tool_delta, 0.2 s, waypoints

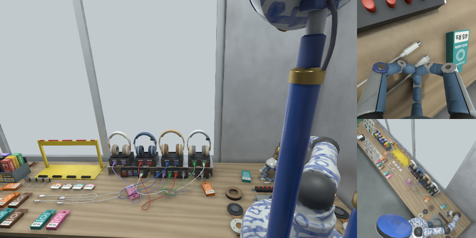R 518 781 1003, -44 89 -7, -54 -21 81, 3, tips 0 -12 131, 6 3 128, -7 6 130. Base. Camera 784, -1 33 94, 100 4 0

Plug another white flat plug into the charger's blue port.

R504502490500501500497t500505498i496499499m504496497 B500500500
